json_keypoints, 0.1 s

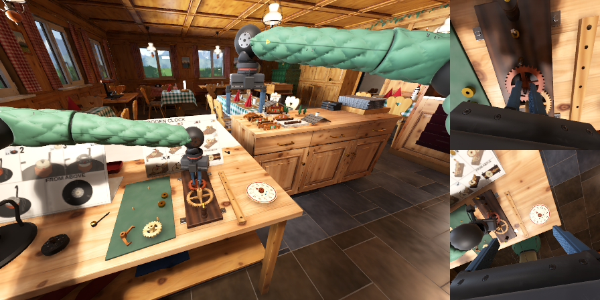R 726 -145 367, 0 0 -100, 0 -100 0, 110. L 719 56 57, 0 0 -100, -19 -98 0, 16. Base. Camera 154 -10 496, 89 -9 -46, -10 -99 0
{"right": {"points": [725.9, -144.8, 486.8, 725.7, -79.8, 366.7, 725.6, -209.8, 366.8]}, "left": {"points": [719.3, 55.3, 176.6, 715.4, 38.2, 56.6, 722.3, 73.4, 56.7]}, "base": [0.0, 0.0, 0.000]}

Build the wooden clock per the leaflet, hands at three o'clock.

{"right": {"points": [726.0, -144.7, 486.7, 725.7, -79.9, 366.6, 725.7, -209.9, 366.9]}, "left": {"points": [719.0, 54.7, 174.3, 717.0, 45.5, 54.3, 720.8, 65.2, 54.4]}, "base": [0.2, 0.0, 0.000]}
